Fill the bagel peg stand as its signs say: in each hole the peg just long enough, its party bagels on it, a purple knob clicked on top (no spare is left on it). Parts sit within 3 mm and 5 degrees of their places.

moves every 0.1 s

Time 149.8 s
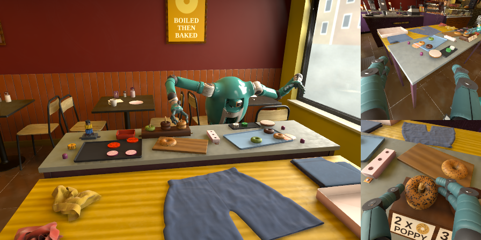C519 R500644645529557423410488457067t500457645i512538646m488544647e481591763 L733610740453533418413499550126t500575645i512426647m488426647e741642838

hold
hold
hold
hold
R501492500
R502483500
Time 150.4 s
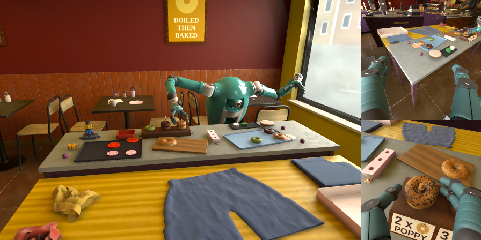C519 R500643645529557423410489457079t500451645i512547646m488547647e481591764 L733610740453533418413499550126t500575645i512426647m488426647e741642838

R508474500
R517470500500499500500t500501500i500499500m500499500
R531475500501498500500
R543483500501497501500e502496495
R550493500501496501500e502498490
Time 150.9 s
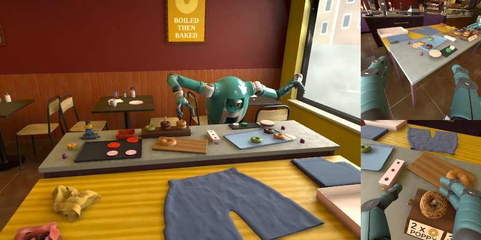C519 R513630646531558425411488455077t500452645i512547646m488547647e482587764 L733610740453533418413499550126t500575645i512426647m488426647e741642838

R552498500501496500500e502500486
R554504501502497500500e502502482
R555506501501497500500
R555507500501496500500
R554507500501496500500
